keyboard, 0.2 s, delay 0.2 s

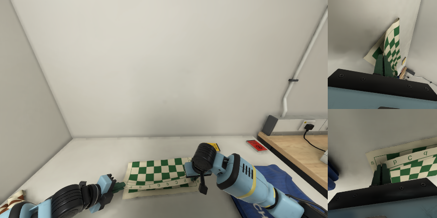R 144 533 342, -4 97 23, -99 -1 -11, 3. L -193 533 304, 48 65 60, 41 -76 50, 2. Base. Head 0 25. Camera 1441, 0 42 91, 100 0 0

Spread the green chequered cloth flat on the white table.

R> f9 s6 L> d1 f9 s7 z3
